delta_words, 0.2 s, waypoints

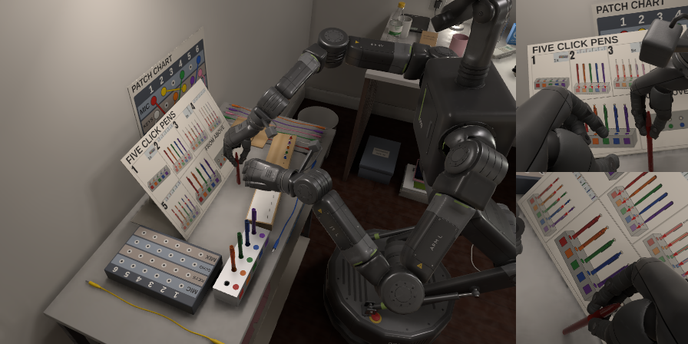R -60 811 877, -1 100 -3, -99 -2 -12, 0, tips 15 39 125, 24 55 126, 6 53 125, -10 42 58, -22 42 53. L -6 753 768, -25 75 62, 91 40 -12, 11, tips 15 -28 124, 16 -65 126, 7 -43 74, -10 -40 66, -22 -39 59. Base. Camera 1695, 0 70 71, 100 0 0

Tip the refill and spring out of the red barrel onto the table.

R down 1 away 1 tipnear 2 cw 1 tipleft 1 close 1t501508498i499494498m500497499r500499500l501499501 L right 0 open 1t500500500i500500500m500500500r500500499l500500500
